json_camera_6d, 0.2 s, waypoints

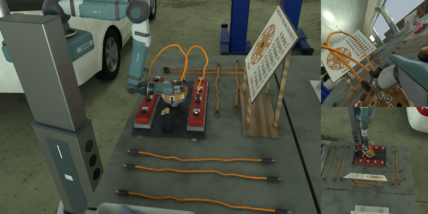R 104 -104 1375, 85 -19 49, 52 39 -76, 0, tips 17 43 122, 17 51 124, 7 46 62. Base. Camera 1660, -7 -83 -55
{"arm": {"position": [0.104, -0.104, 1.375], "rotation": [0.052, -0.901, -0.430, 0.523, 0.391, -0.757], "gripper": 0.000, "thumb": [0.017, 0.043, 0.122], "index": [0.017, 0.051, 0.124], "middle": [0.007, 0.046, 0.062]}, "base": [0.000, 0.000, 0.000]}

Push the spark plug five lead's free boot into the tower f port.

{"arm": {"position": [0.105, -0.101, 1.377], "rotation": [0.053, -0.901, -0.430, 0.522, 0.392, -0.758], "gripper": 0.000, "thumb": [0.018, 0.064, 0.112], "index": [0.021, 0.030, 0.113], "middle": [0.007, 0.046, 0.062]}, "base": [0.000, 0.000, 0.000]}
